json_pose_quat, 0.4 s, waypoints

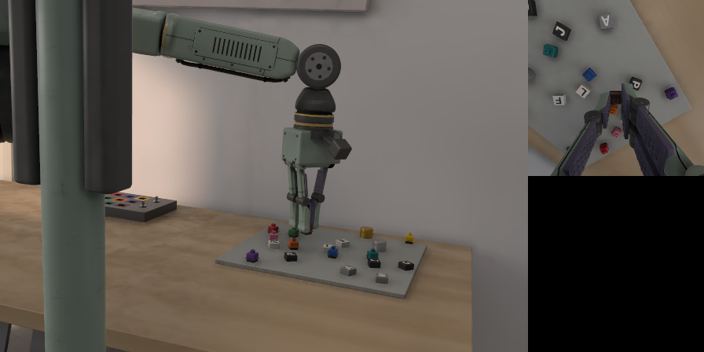R 673 -171 793, 0 0 -100, -77 64 0, 14. Base. Camera -241 -390 1027, 94 30 -18, 32 -95 6
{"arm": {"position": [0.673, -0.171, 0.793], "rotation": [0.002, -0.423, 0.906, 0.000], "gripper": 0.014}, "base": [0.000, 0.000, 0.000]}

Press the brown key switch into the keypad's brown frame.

{"arm": {"position": [0.708, -0.030, 0.793], "rotation": [0.001, -0.522, 0.853, 0.002], "gripper": 0.000}}
